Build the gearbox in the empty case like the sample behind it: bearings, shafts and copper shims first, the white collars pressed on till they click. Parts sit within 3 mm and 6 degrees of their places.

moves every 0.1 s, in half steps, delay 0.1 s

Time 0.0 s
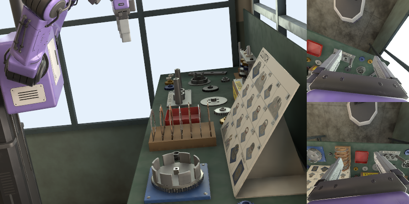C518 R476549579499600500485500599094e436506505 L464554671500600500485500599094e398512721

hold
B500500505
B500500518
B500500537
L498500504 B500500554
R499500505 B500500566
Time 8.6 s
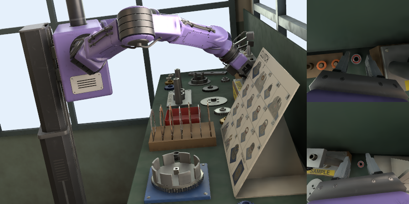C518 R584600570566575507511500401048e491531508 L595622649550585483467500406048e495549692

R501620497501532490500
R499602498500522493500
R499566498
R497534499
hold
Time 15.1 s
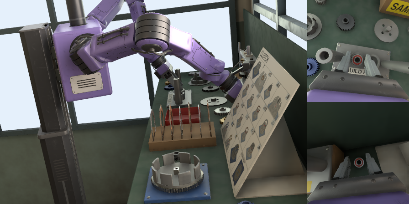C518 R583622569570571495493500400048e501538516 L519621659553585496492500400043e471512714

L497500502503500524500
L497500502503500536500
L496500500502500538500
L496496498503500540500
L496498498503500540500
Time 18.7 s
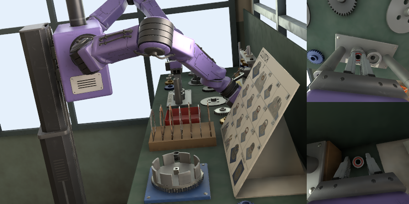C518 R584627569570571495493500400048e503541517 L517622659500600500493500400017e476516712

hold
L500500500500500500500
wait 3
R500500500500500500460 L500500500500500500517
R500500500500500500460
R500500500500500500460
R500500500500500500490
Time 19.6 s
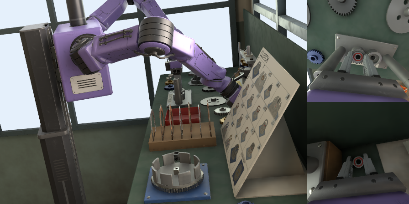C518 R584627569570571495493500400034e503541517 L517622659500600500493500400034e476516712

R498486501500500500490 L500486500
R498452501500500500490 L503452501500498496500
R491414501 L513416502499496491500
R470388501 L536392506498494485500
R442384504501498502500 L568394513499492482500
R415398513 L604418519499490479500
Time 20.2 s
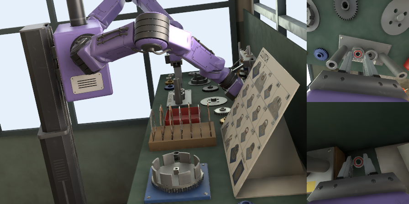C518 R583617569570571495493500400033e499536514 L519611659504600500495500400034e471512714

R395416527500498504500 L631444525501490478500
R387430544 L645466528500488477500e529512474
R386442563499502503500 L649474532500490477500
R394452584498504501500 L647476543502490476500
R404464601498506501500 L644476554502490476500
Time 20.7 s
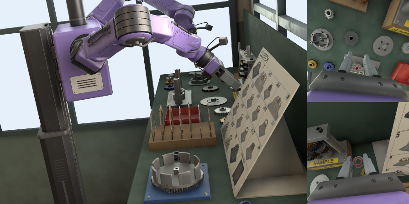C518 R564599575569572496494500400033e489529508 L544599664518598500502500400034e473511711

R417474614500508500500 L637478567502488476500
R425482625500508500500 L631478580502488476500
R431488631500508500500 L622478593502490476500
R436490635500506500500 L614476602504490475500
R437492637501504497500 L606476612504490475500
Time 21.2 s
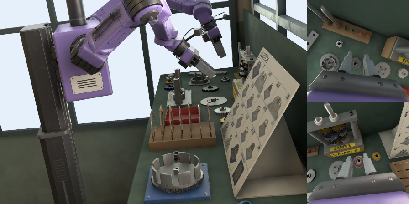C518 R547593597569572492488500401033e498517527 L571594677533594503509500400034e479518709

R437492637501500497500 L599476616504488475500
R436494635 L594478619504488475500
R434498632502494499500 L584484611503490477500
R430504630502492499500 L566498589503492482500
R424516624502490499500e495506629 L546508561
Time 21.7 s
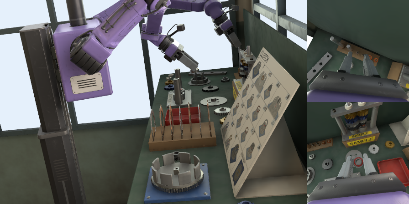C518 R534591624570571491487499401033e504512556 L591589699548588508517500401034e484527711

R421538610500492500500 L526510531503498494500
R425566586501494502500
R447598555
R470612527
R488608507501498502500
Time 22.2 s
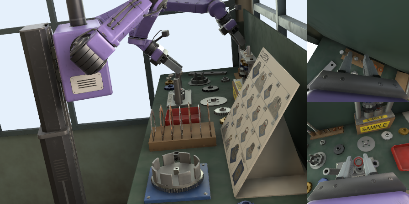C518 R519600645570571494492500400033e504516581 L597590707552585510519500402034e486532710

R497584499
R499550498
hold
hold
R500500500
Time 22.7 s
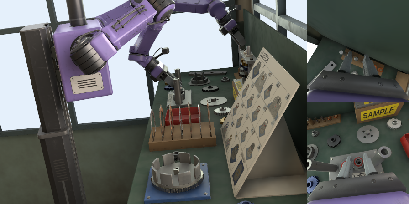C518 R518616646570571495493500400033e506526588 L597590707552585510519500402034e486532710

hold
hold
R499504498
R500510496
R500516496
R501520497
